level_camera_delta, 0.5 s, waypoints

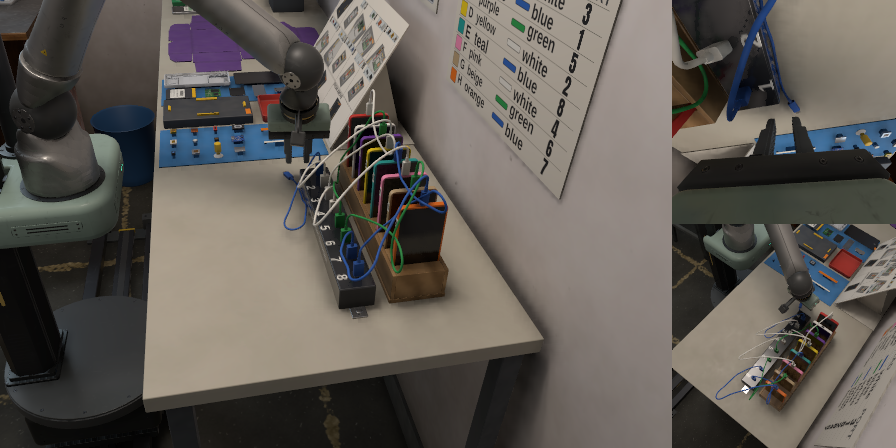R -54 572 1012, -4 94 34, -99 0 -11, 23. Base. Camera 621, 2 59 81, 100 -4 0

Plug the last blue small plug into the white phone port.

R490512499500479500500 B500500500
